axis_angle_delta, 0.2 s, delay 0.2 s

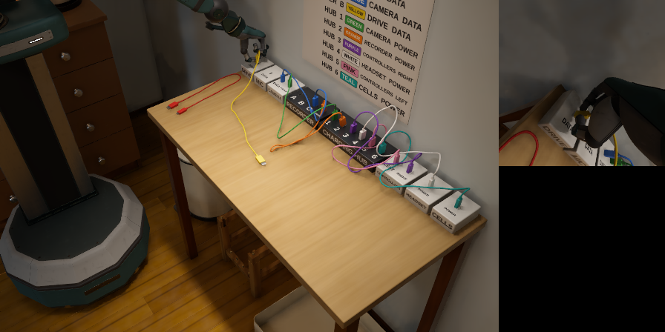R 298 718 48, 27 1 -96, -3 100 0, 3, tips 16 34 107, 18 58 107, 6 45 62. Base. Camera 1479 -55 897, -63 38 -68, 56 83 -5

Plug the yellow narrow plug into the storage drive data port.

position: -0.6 -0.1 -0.7; rotation: 0.02 0.08 1.00 0.5; gripper: 0.0; thumb: 0.3 1.6 -0.9; index: 0.3 -1.3 -0.8; middle: 0.0 0.0 0.0
base: 0.0 0.0 0.0
